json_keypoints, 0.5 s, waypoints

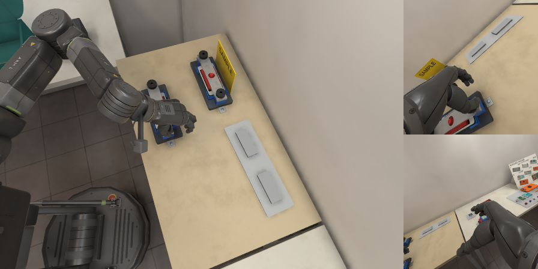R 386 -203 1163, 39 70 -60, 90 -44 7, 96, tips 15 -12 123, 21 106 124, 4 106 125, -13 107 122, -28 104 102. L 482 297 912, 0 0 -100, -97 -23 0, 42, tips 19 -23 124, 23 -79 125, 6 -79 125, -10 -40 66, -21 -39 59. Camera 524 40 1525, 5 37 -93, 100 -5 3
{"right": {"points": [339.4, -286.6, 1234.5, 334.5, -177.1, 1158.7, 438.4, -228.2, 1167.1], "thumb": [14.9, -12.0, 123.1], "index": [21.1, 105.7, 124.2], "middle": [3.9, 106.3, 125.3], "ring": [-12.6, 106.7, 121.6], "little": [-28.2, 104.4, 102.2]}, "left": {"points": [481.7, 297.0, 1031.8, 452.1, 289.9, 911.8, 512.0, 304.0, 911.9], "thumb": [19.5, -22.7, 123.7], "index": [23.4, -79.3, 125.1], "middle": [6.4, -79.2, 125.2], "ring": [-9.7, -40.4, 65.9], "little": [-21.2, -38.7, 59.4]}}

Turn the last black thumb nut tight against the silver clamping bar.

{"right": {"points": [339.0, -287.0, 1234.7, 334.3, -177.5, 1158.7, 438.1, -228.6, 1167.3]}, "left": {"points": [458.6, 307.1, 1032.4, 438.4, 299.4, 912.3, 479.5, 316.0, 912.5], "thumb": [16.7, -26.8, 122.6], "index": [23.4, -72.5, 124.6], "middle": [6.4, -72.6, 123.7], "ring": [-9.7, -40.4, 64.8], "little": [-20.7, -38.8, 58.3]}}
